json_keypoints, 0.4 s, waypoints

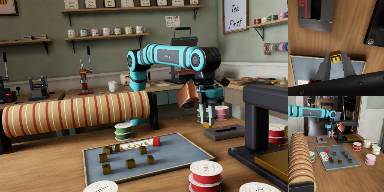R 711 351 94, 0 0 -100, 79 62 0, 25. Base. Camera 1525 173 346, -98 -6 -17, -4 100 -8
{"arm": {"points": [710.4, 350.7, 214.2, 693.3, 337.1, 94.1, 728.6, 364.7, 94.3]}, "base": [0.0, 0.0, 0.000]}

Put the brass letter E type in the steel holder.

{"arm": {"points": [633.3, 407.5, 199.2, 624.2, 403.9, 79.2, 642.8, 411.4, 79.2]}, "base": [-0.1, 0.0, 0.000]}
